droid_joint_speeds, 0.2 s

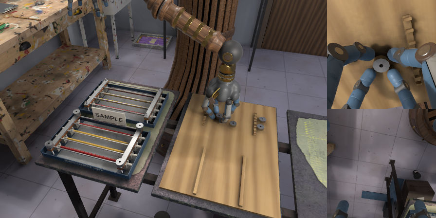R joints 84 65 -101 133 64 -100 -41, 462 -353 237, 0 0 -100, 0 100 0, 195, tips 0 -110 179, 109 0 179, 0 109 179, -109 0 179. L joints -8 71 125 110 -57 -66 37, 379 566 29, 0 0 -100, 88 -48 0, 35, tips 0 27 179, 28 0 179, 0 -27 179, -28 0 179. Torso joints 489. Camera 1049 1027 730, -48 -59 -65, -77 63 -1

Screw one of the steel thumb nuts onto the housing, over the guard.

[0.00, 0.00, 0.00, 0.00, 0.00, 0.00, 0.00, 0.00, 0.000, 0.000, 0.000, 0.000, 0.000, 0.000, 0.000, 0.000, 0.000, 0.000, 0.000, 0.000, 0.00, 0.00, 0.00, -0.01, 0.00, 0.00, 0.00, 0.87, 0.000, -0.012, 0.000, -0.013, 0.000, 0.001, 0.000, 0.015, 0.001, 0.007, 0.000, 0.001, 0.000]
